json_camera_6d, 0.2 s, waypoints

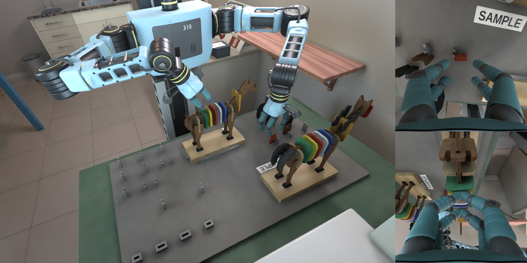R 28 -96 678, 54 45 71, -40 -60 69, 0, tips 18 -4 129, 19 5 129, -19 3 130, -19 -6 130. L 283 -15 776, 7 73 68, -84 41 -35, 40, tips 19 28 131, 19 -28 132, -19 -28 131, -19 29 131. Base. Camera 1419, -7 -73 -68
{"right": {"position": [0.028, -0.096, 0.678], "rotation": [-0.739, 0.658, 0.145, -0.404, -0.605, 0.686], "gripper": 0.000, "thumb": [0.018, -0.004, 0.129], "index": [0.019, 0.005, 0.129], "middle": [-0.019, 0.003, 0.130], "ring": [-0.019, -0.006, 0.130]}, "left": {"position": [0.283, -0.015, 0.776], "rotation": [0.535, 0.548, -0.642, -0.842, 0.409, -0.353], "gripper": 0.040, "thumb": [0.019, 0.028, 0.131], "index": [0.019, -0.028, 0.132], "middle": [-0.019, -0.028, 0.131], "ring": [-0.019, 0.029, 0.131]}, "base": [0.000, 0.000, 0.000]}

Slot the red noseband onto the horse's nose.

{"right": {"position": [0.029, -0.092, 0.681], "rotation": [-0.738, 0.659, 0.146, -0.404, -0.605, 0.686], "gripper": 0.000, "thumb": [0.019, 0.025, 0.109], "index": [0.019, -0.036, 0.093], "middle": [-0.019, -0.037, 0.092], "ring": [-0.019, 0.035, 0.094]}, "left": {"position": [0.283, -0.008, 0.781], "rotation": [0.536, 0.545, -0.645, -0.842, 0.407, -0.355], "gripper": 0.040, "thumb": [0.019, 0.028, 0.131], "index": [0.019, -0.028, 0.131], "middle": [-0.019, -0.029, 0.132], "ring": [-0.019, 0.029, 0.132]}, "base": [0.000, 0.000, 0.000]}
